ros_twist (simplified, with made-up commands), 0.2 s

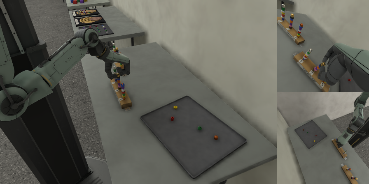R 11 377 105, 1 0 -100, 16 99 0, 5, tips 22 39 129, 24 74 131, 8 53 86, -13 49 77. Base. Camera 635 -65 594, -59 53 -61, 69 73 -3

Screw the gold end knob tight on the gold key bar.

twist: {linear: {x: -0.004, y: 0.005, z: -0.001}, angular: {x: 0.00, y: -0.01, z: 0.99}}
gripper: {position: 0.005}
thumb: {thumb_x: 0.000, thumb_y: 0.000, thumb_z: 0.000}
index: {index_x: 0.000, index_y: 0.000, index_z: 0.000}
middle: {middle_x: 0.000, middle_y: 0.000, middle_z: 0.000}
ring: {ring_x: 0.000, ring_y: 0.000, ring_z: 0.000}
cmd_vel: {linear: {x: 0.000, y: 0.000}, angular: {z: 0.00}}
